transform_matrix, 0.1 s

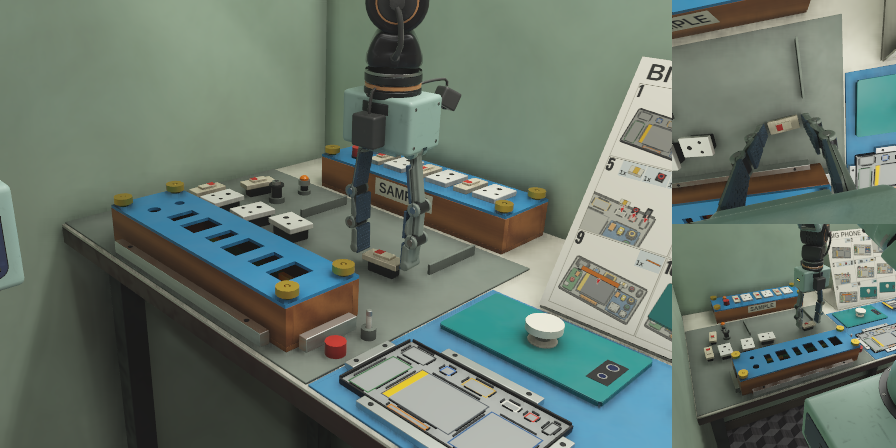R 526 -76 844, 0 0 -100, 10 -99 0, 62. Base. Camera -69 -619 1200, 64 67 -38, 73 -68 2
matrix: 0.995 0.102 -0.001 0.526 0.102 -0.995 -0.001 -0.076 -0.001 0.001 -1.000 0.844; gripper: 0.062
base: 0.000 0.000 0.000

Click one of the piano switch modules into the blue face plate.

matrix: 0.995 0.103 0.000 0.526 0.103 -0.995 0.000 -0.076 0.000 0.000 -1.000 0.840
